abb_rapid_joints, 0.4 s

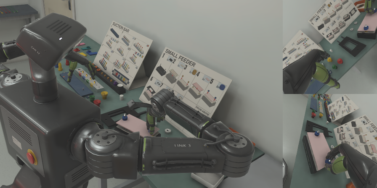R joints 93 52 -91 130 69 -59 40, 394 -85 892, 0 1 -100, 70 71 1, 14, tips 16 32 125, 24 60 126, 6 62 126, -10 43 56, -22 42 51. L joints 98 91 -80 126 94 -69 11, 380 329 966, 0 0 -100, -90 43 0, 96, tips 15 9 124, 21 -103 125, 4 -102 125, -12 -103 122, -28 -102 104. Torso joints 320. Base. Camera -315 -624 1563, 66 56 -50, 67 -74 5
T_ROB_R: MoveAbsJ [92.9,51.6,-91.2,130.2,69.4,-58.9,39.5], vmax, fine, tool0;
T_ROB_R: g_MoveTo 14.0;
T_ROB_R: Set_thumb [15.8,32.0,124.7];
T_ROB_R: Set_index [24.2,59.7,125.8];
T_ROB_R: Set_middle [6.0,62.2,126.1];
T_ROB_R: Set_ring [-9.9,43.3,56.0];
T_ROB_R: Set_little [-22.0,41.9,50.8];
T_ROB_L: MoveAbsJ [98.3,91.2,-79.8,126.1,93.8,-68.8,11.3], vmax, fine, tool0;
T_ROB_L: g_MoveTo 96.0;
T_ROB_L: Set_thumb [15.0,8.5,124.1];
T_ROB_L: Set_index [20.7,-102.6,125.2];
T_ROB_L: Set_middle [4.0,-102.5,124.9];
T_ROB_L: Set_ring [-12.2,-102.9,121.5];
T_ROB_L: Set_little [-28.0,-101.8,103.7];
Set_torso [319.8];
Set_base [0.0,0.0,0.0];

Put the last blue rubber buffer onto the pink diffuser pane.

T_ROB_R: g_MoveTo 33.6;
T_ROB_R: Set_thumb [15.7,20.6,123.8];
T_ROB_R: Set_index [24.3,74.0,124.8];
T_ROB_R: Set_middle [5.6,74.6,125.1];
T_ROB_R: Set_ring [-9.9,41.3,59.0];
T_ROB_R: Set_little [-22.0,39.9,54.8];
T_ROB_L: g_MoveTo 95.9;
T_ROB_L: Set_thumb [15.0,8.7,124.4];
T_ROB_L: Set_ring [-12.1,-102.7,121.6];
T_ROB_L: Set_little [-28.1,-102.5,103.6];
Set_base [0.1,0.1,0.0];
